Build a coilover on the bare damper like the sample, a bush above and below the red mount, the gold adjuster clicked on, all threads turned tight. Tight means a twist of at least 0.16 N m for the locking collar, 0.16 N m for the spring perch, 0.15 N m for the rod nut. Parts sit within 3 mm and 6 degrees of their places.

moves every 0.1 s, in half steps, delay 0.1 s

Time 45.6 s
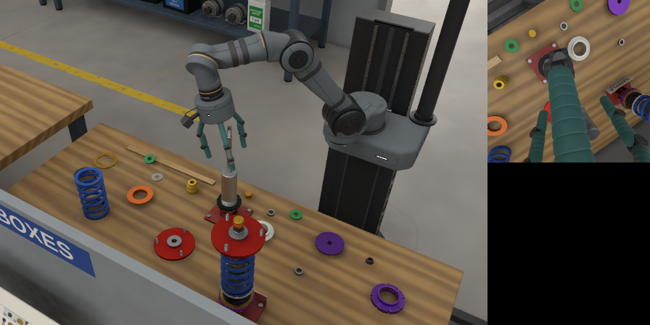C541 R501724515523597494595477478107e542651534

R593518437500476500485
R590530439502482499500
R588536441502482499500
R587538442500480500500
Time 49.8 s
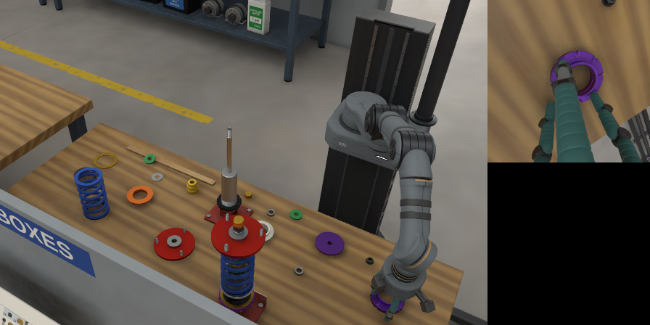C541 R606784438506597522525477594072e606681472

R498502501500498500500
hold
R500502500500500500506
R498498501
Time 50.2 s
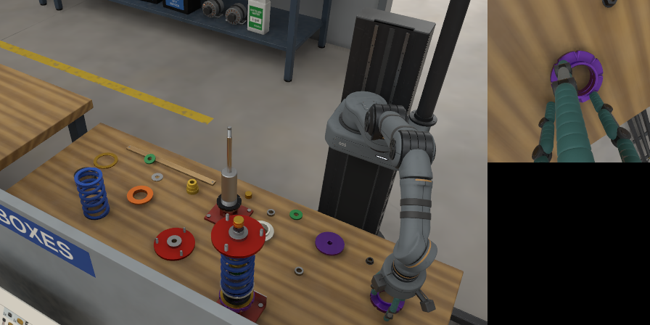C541 R606784438506597522524477594071e606681472

R497480503
R492456506500498500500
R475438523500494500500
R456432538500492500500
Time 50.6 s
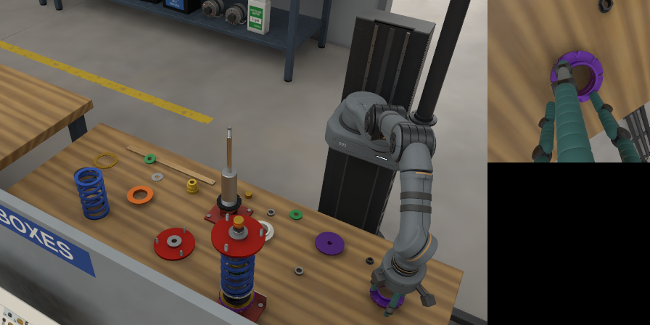C541 R604776440505598521522478595071e605674475

R444428548502490499500e480438548
R441424554503490500500e478442549
R443424554504490502500
R439424555504488502500
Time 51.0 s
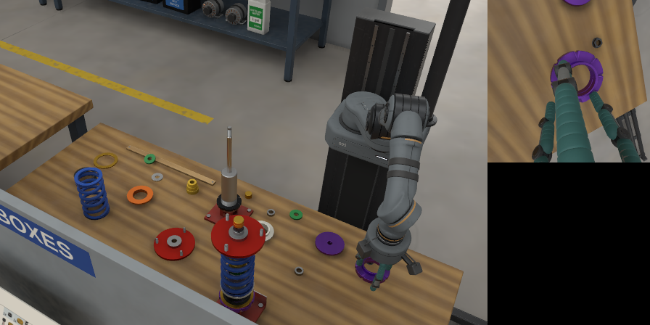C541 R592760451503598521515479597071e601660486

R439424555503488500500
R439424555502490499500
R439424555503488500500
R439426555503488500500
